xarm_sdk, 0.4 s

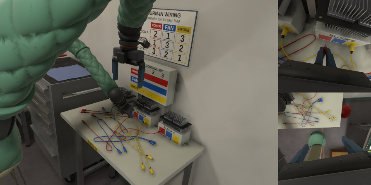R 530 -233 1220, 0 0 -100, 20 -98 0, 110. L 806 47 845, 57 1 -82, 2 -100 0, 10. Base. Camera 69 -782 1476, 64 66 -39, 74 -67 6
right.set_servo_cartesian([529.9, -232.9, 1220.1, -179.9, -0.1, 11.6])
right.set_gripper_position(850)
left.set_servo_cartesian([805.6, 46.8, 844.8, -179.8, -34.8, 1.0])
left.set_gripper_position(81)
base.move(0.0, 0.0, 0.0)

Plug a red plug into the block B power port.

right.set_servo_cartesian([529.8, -232.8, 1220.1, -179.9, -0.1, 11.6])
left.set_servo_cartesian([819.2, 54.7, 845.1, -179.8, -34.8, 1.1])
left.set_gripper_position(0)
base.move(0.1, -0.1, 0.0)
